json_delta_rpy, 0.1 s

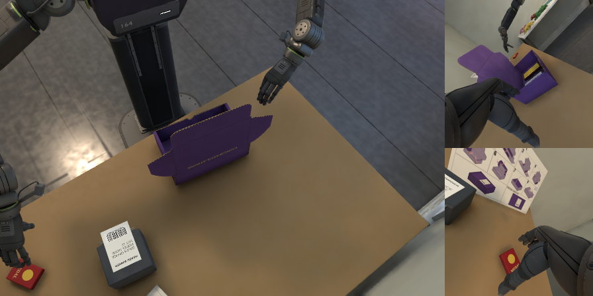R 544 -510 118, 1 -5 -100, 94 -33 3, 81, tips 13 -9 104, 18 87 105, 3 87 105, -11 88 102, -23 87 86. L 406 267 142, 14 -14 -98, -24 96 -18, 81, tips 13 9 104, 17 -83 106, 3 -87 106, -11 -88 102, -23 -84 88. Base. Camera 943 -167 1038, -42 21 -88, 44 90 1

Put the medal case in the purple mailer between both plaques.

{"right": {"position": {"x": 4.3, "y": -9.8, "z": -1.0}, "rotation": {"roll": -0.2, "pitch": 0.1, "yaw": -4.1}}}
